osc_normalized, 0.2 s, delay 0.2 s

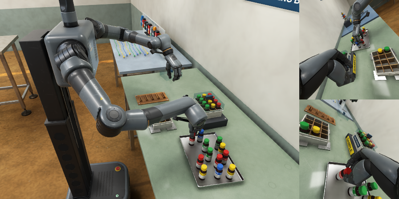R 595 -249 84, 1 0 -100, 48 88 1, 21, tips 17 27 123, 25 65 124, 6 64 125, -13 40 66. L 550 81 232, 0 -1 -100, -57 82 -1, 21, tips 17 -29 123, 25 -66 124, 6 -65 125, -13 -40 66. Base. Camera 298 -980 797, 9 83 -56, 99 -11 -1

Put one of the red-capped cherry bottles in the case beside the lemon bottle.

[0.000, 0.000, 0.000, 0.000, 0.000, 0.000, 0.95, 0.006, 0.044, -0.016, -0.002, -0.015, -0.008, 0.000, -0.013, -0.013, 0.001, -0.002, -0.010, 0.000, 0.000, 0.000, 0.000, 0.000, 0.000, 0.57, 0.000, 0.000, 0.000, 0.000, 0.000, 0.000, 0.000, 0.000, 0.000, 0.000, 0.000, 0.000, 0.000, 0.000, 0.000]
